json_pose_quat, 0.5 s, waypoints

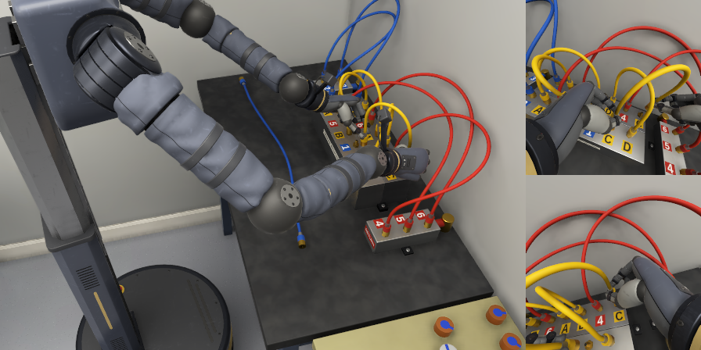R 704 -235 1031, 46 66 -60, 82 -57 0, 1, tips 15 36 124, 16 57 126, 6 46 63, -10 43 56, -22 42 51. L 646 -124 1030, 31 -67 -67, -91 -42 0, 0, tips 15 -35 124, 16 -57 126, 7 -44 64, -10 -42 58, -22 -41 52. Base. Camera 9 -914 1888, 28 63 -72, 91 -41 0
{"right": {"position": [0.704, -0.235, 1.031], "rotation": [0.208, -0.793, -0.413, -0.397], "gripper": 0.001, "thumb": [0.015, 0.036, 0.124], "index": [0.016, 0.057, 0.126], "middle": [0.006, 0.046, 0.063], "ring": [-0.010, 0.043, 0.056], "little": [-0.022, 0.042, 0.051]}, "left": {"position": [0.646, -0.124, 1.030], "rotation": [0.218, 0.770, -0.494, 0.340], "gripper": 0.000, "thumb": [0.015, -0.035, 0.124], "index": [0.016, -0.057, 0.126], "middle": [0.007, -0.044, 0.064], "ring": [-0.010, -0.042, 0.058], "little": [-0.022, -0.041, 0.052]}, "base": [0.000, 0.000, 0.000]}

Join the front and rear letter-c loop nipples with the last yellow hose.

{"right": {"position": [0.710, -0.228, 1.008], "rotation": [0.208, -0.791, -0.410, -0.403], "gripper": 0.000, "thumb": [0.016, 0.048, 0.120], "index": [0.018, 0.045, 0.122], "middle": [0.006, 0.046, 0.062], "ring": [-0.010, 0.042, 0.057], "little": [-0.021, 0.041, 0.052]}, "left": {"position": [0.649, -0.130, 1.009], "rotation": [0.222, 0.769, -0.491, 0.343], "thumb": [0.016, -0.041, 0.122], "index": [0.017, -0.050, 0.124], "ring": [-0.010, -0.043, 0.056], "little": [-0.022, -0.042, 0.051]}}
